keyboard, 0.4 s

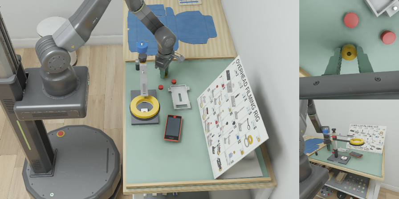R 64 1254 1269, 0 100 0, -51 0 -86, 28. Base. Camera 1285, -1 75 66, 100 1 0

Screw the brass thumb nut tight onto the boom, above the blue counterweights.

> r76 s1 q3 x28
